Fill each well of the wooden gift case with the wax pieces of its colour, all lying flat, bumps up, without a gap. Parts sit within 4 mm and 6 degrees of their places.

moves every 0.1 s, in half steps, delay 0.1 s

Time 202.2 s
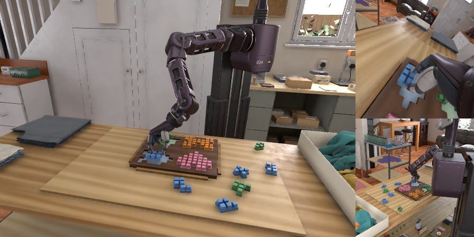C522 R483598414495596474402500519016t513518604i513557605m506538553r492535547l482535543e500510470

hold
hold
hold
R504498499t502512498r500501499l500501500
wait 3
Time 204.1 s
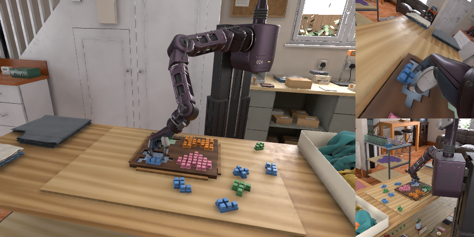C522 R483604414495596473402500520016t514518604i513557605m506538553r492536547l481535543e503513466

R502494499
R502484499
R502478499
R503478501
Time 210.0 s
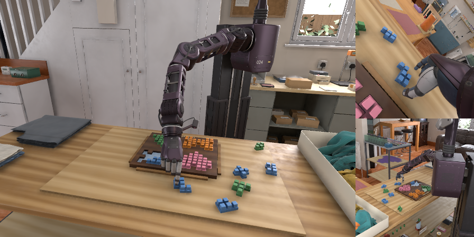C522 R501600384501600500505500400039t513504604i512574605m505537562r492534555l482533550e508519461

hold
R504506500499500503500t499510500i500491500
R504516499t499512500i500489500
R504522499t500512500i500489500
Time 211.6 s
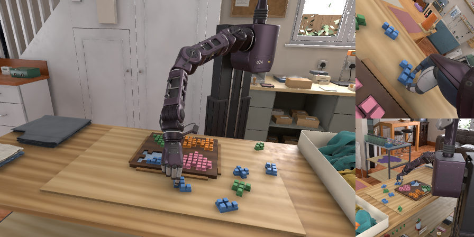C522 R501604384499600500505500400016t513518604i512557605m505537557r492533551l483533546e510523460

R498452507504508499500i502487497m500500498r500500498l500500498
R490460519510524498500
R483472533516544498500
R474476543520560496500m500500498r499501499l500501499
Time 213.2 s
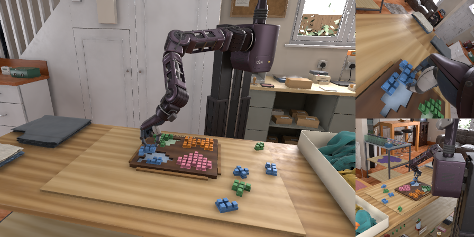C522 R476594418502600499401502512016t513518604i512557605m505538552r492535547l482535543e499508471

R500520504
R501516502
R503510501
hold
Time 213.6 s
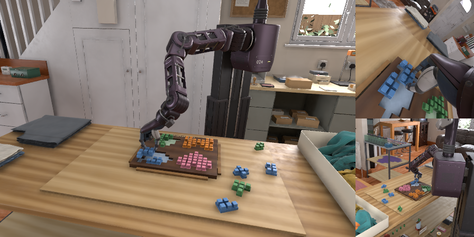C522 R475598419500600500402500519016t513518604i512557605m505538552r492535547l482535543e502510468

R503500501
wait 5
R502500499
hold
hold
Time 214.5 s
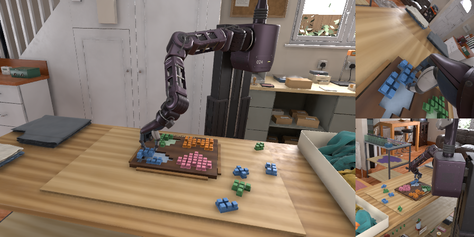C522 R475598419500600500402500519016t513518604i512557605m505538552r492535547l482535543e502510467

R501498502
hold
R501500504
R501508504496500501500
R501512504
R501514502496500501500
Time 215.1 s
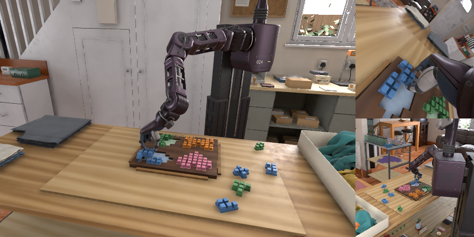C522 R475599420499600499402500519016t513518604i512557605m505538552r492535547l482535543e502510467

R501512502
R501510502
R503510501
R503510501
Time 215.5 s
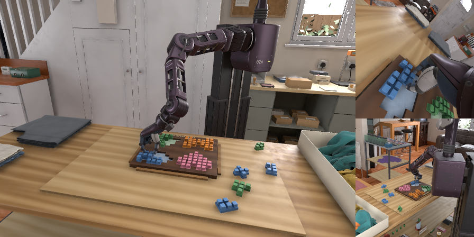C522 R475602420499600497402499519016t513518604i512557605m505538552r492535547l482535543e503511466

R501510502
R500506500
R500504500
hold
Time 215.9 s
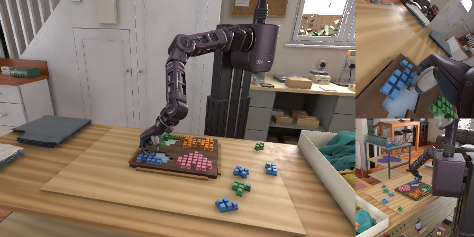C522 R475604420499600497402499519016t512518605i512557605m505538552r492535547l482535543e504512465

hold
Rt500509498i501491498r500501500
R503498501t500503499i500497499
R503496501t500499500i500501500r500499500
Rt500497500i500503500r500499500
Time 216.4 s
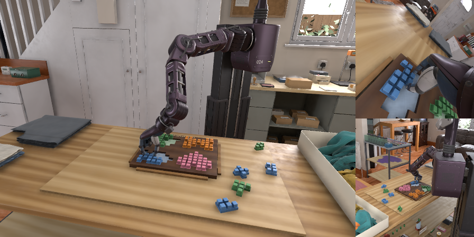C522 R475604420499600497402499519017t512518604i512558605m505538552r492536547l482535543e504513465

R503488501t500495500i500505500
R503480501t501484500i501518500m500499504r500500503l500500502
R503468501t500488500i500515500m500500505r500499503l500499503
R504460499500496500500m500500505r500501504l500498505
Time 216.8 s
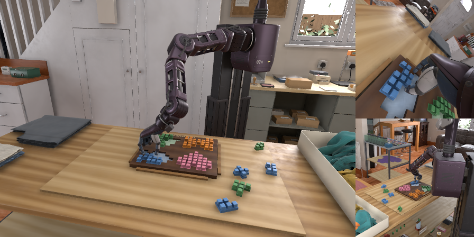C522 R475601419499600497402499519032t512508605i512569606m505537554r492534549l482535544e503512466

R517466484502484495500m500500505r500499505l500499503
R534476467504466488500m500500504
R560482444508444482500m500499504l501500501
R576482427512428480500t500501500r500500502l501500501
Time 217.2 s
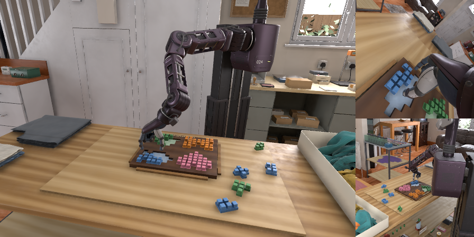C522 R479596415504600500400504504040t512503604i512575605m505537560r492533554l482533547e501509469

R591480414516416481500
R599480407518408486500l500500501
R604484403519402493500l500500502
R606488404515402500500
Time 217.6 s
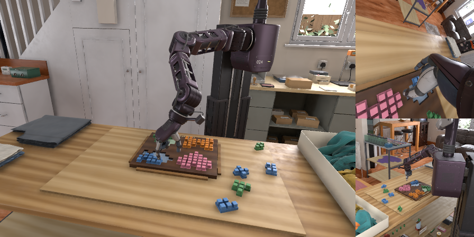C522 R496592399511598516414518451039t512504604i512575605m505536562r492534555l482533549e504509464

R607496406508402510500e563510436
R608504408500402515500
R608512410490402519500
R606522415486402519500
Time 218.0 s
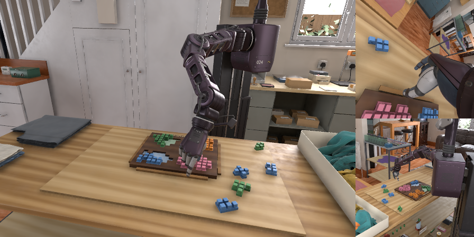C522 R516592381492597522460517410039t512504604i512575605m505536562r492534556l482533550e516511452

R592528427481414516500
R575528440478428511500
R554524457481448506500
R536522473486462503500
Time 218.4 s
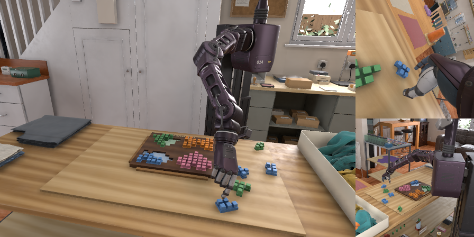C522 R533597366476597501512504401039t512504604i512575605m505536562r492534556l482533550e527517445

R518516486
R507510497496492501500
hold
hold
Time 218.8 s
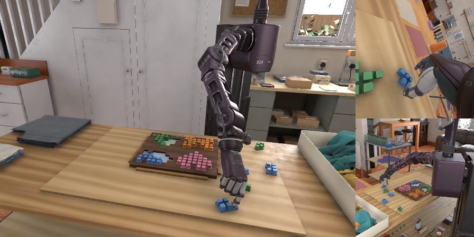C522 R536600363475596493525500403039t512504604i512575605m505536562r492534556l482533550e532522444

hold
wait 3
R500498506
hold
hold
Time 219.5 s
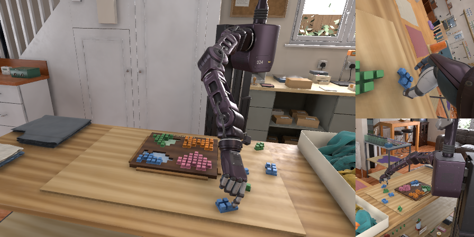C522 R536600363475596493525500403039t512504604i512575605m505536562r492534556l482533550e532522444

hold
R501508502500498500500t500505500i500495500
R502516499t500511500i500488500
R502522499t500511500
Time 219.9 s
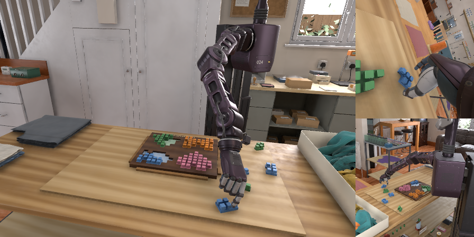C522 R536601363475596493525500403038t512505604i512574605m505536562r492534556l482533550e532522444

R502520499500498500500t500510500i500488500
R501516504t500509500i500494500
R501508504t500508500i500494500
R501502504t501500500
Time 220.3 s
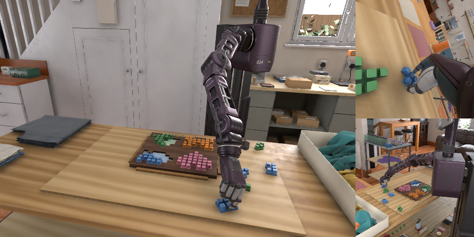C522 R536605362475597493527500404018t512517605i512561606m505536562r492534556l482533550e535526444

Rt501503499i501491498m500500499r500500499l500500499
Rt501507498i502487497m500500497r500500497l500500498
Rt501510498
Rt501512497i502488497m500500497l501500498
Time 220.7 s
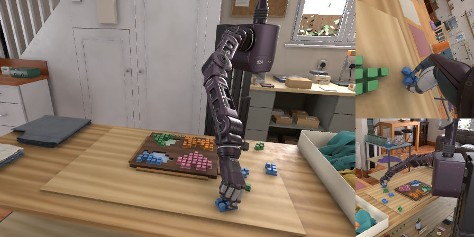C522 R536606362475597493527500404016t513518604i512558605m505536561r492534555l482533549e536527444

R501494504m500500497r500500498l501500498
R501488504r500500498
R501472504m500500497r500500498l500500498
R501456504e474460500
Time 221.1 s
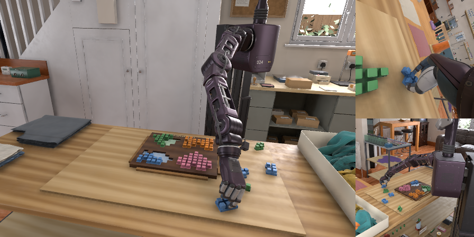C522 R536605362475597493527500404015t513519604i513557605m505536557r492534552l483533547e535526444

R493454514500510500500i501488497m500500497r500500498l500500498e467452503
R481466529502524499500
R463476549502544499500
R446476569500564500500m500501499r500501498l500501499
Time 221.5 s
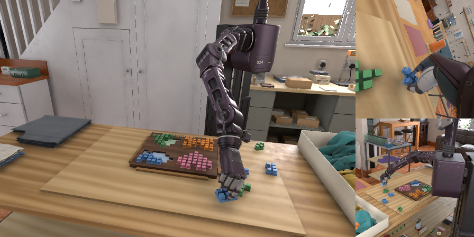C522 R534598364475597495520500402015t513519604i512557605m505536554r492533550l482533545e529518444

R431470581498580501500
R422468591498592501500
R417472595500596500500
R416478598502598499500
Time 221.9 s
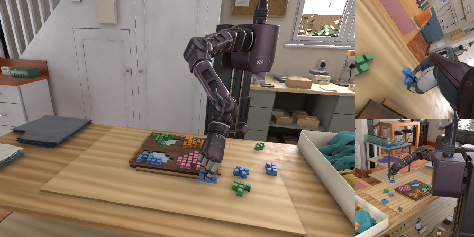C522 R522593379475597507472500404016t513519604i512557605m505537553r492534548l482534544e517513451

R415486600502600499500r499501499l500501499
R415492600502600499500e475488523
R413500601502600499500
R413508601502598499500
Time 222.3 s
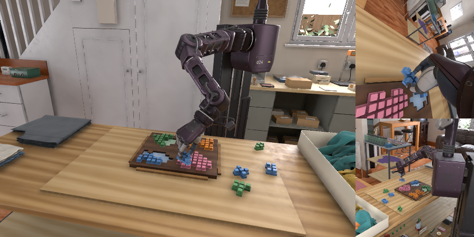C522 R506590398485597520420500440016t513519604i512557605m505537553r491535547l482535543e510511458

R419516594503592501500
R429520582503580501500
R448520564502562499500
R463518547502546499500
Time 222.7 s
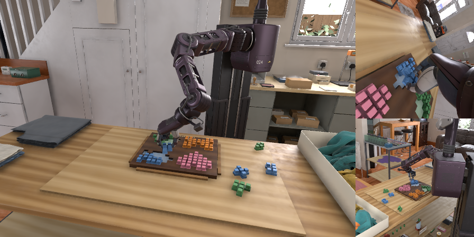C522 R490592415499597525400500496016t513519604i512557605m505537553r491535547l482535543e506511462

R478518530502528499500
R491522514500514500500
R500520504
R503512501
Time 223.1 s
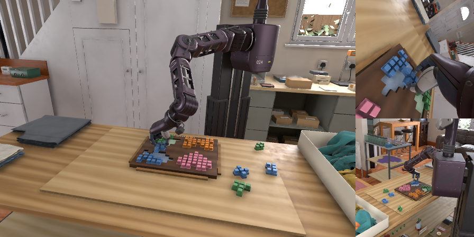C522 R485596422505597525402500519016t513519604i512557605m505537553r491535547l482535543e506513462

R503504501
hold
hold
hold
hold
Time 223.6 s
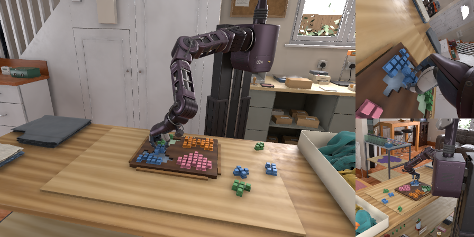C522 R485598422505597525402500519016t513519604i512557605m505537553r491535547l482535543e507514461

hold
R502498499
hold
R502500499
hold
Rt499511498r500501500
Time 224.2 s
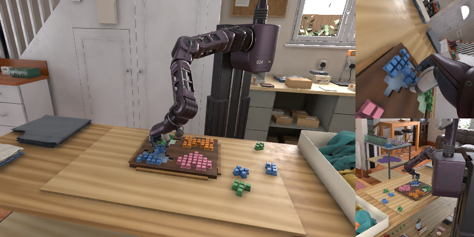C522 R485598422505597525402501519016t513519604i512557605m505537553r491535547l482535543e507514461

R503498501
R503500501505500502500
R502506499514502503500
R501512497517502504500t502512497
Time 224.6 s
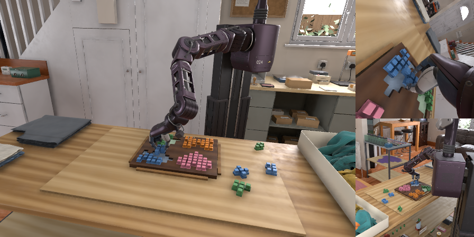C522 R485599422505596527402499519016t511518604i512557605m505537553r491536547l482535543e508514461

R504514499
R503512501
R501510504
R501510502
